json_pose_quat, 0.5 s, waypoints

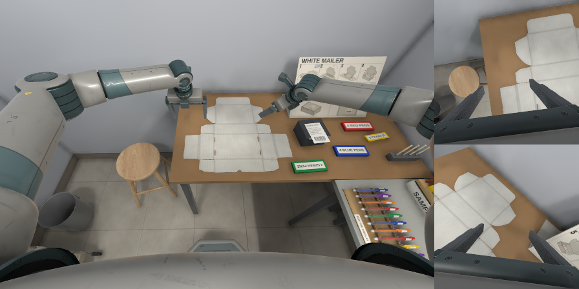R 762 -277 907, 50 16 -85, 55 -82 16, 128. L 713 115 910, 20 0 -98, 0 -100 0, 128. Base. Head -1 56. Camera 128 -2 1536, 56 -1 -83, -1 -100 0
{"right": {"position": [0.762, -0.277, 0.907], "rotation": [0.000, 0.914, 0.298, 0.275], "gripper": 0.128}, "left": {"position": [0.713, 0.115, 0.910], "rotation": [0.001, -0.995, 0.001, -0.102], "gripper": 0.128}, "base": [0.000, 0.000, 0.000], "head": [-0.014, 0.974]}

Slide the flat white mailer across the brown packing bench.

{"right": {"position": [0.724, -0.306, 0.907], "rotation": [-0.004, 0.989, 0.052, 0.136]}, "left": {"position": [0.713, 0.115, 0.911]}}
